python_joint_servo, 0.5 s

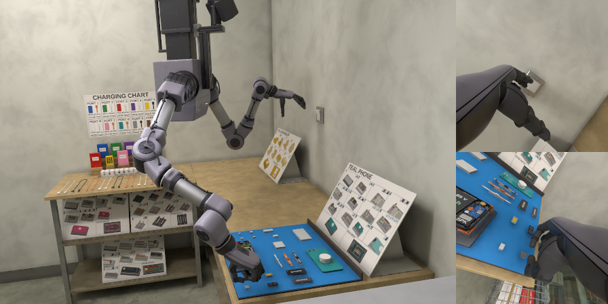R joints -17 53 74 87 -32 -44, 337 -611 35, 0 0 -100, 98 17 0, 7, tips 15 31 108, 22 62 110, 5 43 74, -11 40 66, -27 38 59. L joints 18 14 140 0 -100 0, 480 345 444, 35 24 -91, -93 1 -35, 96, tips 15 12 123, 26 -105 124, 5 -106 125, -16 -106 122, -40 -102 103. Torso joints 570. Base. Camera 474 -1578 665, -18 96 -22, 98 17 -5
right.servo_j([-0.300, 0.933, 1.284, 1.516, -0.564, -0.774])
right.gripper.move(0.007)
right.move_thumb(0.015, 0.031, 0.108)
right.move_index(0.022, 0.062, 0.110)
right.move_middle(0.005, 0.043, 0.074)
right.move_ring(-0.011, 0.040, 0.066)
right.move_little(-0.027, 0.038, 0.059)
left.servo_j([0.317, 0.243, 2.442, 0.001, -1.749, -0.001])
left.gripper.move(0.096)
left.move_thumb(0.015, 0.012, 0.123)
left.move_index(0.026, -0.105, 0.124)
left.move_middle(0.005, -0.106, 0.125)
left.move_ring(-0.016, -0.106, 0.122)
left.move_little(-0.040, -0.102, 0.103)
torso.move(0.570)
base.move(0.000, 0.000, 0.000)

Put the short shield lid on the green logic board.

right.servo_j([-0.237, 0.871, 1.201, 1.512, -0.588, -0.858])
right.move_thumb(0.015, 0.031, 0.109)
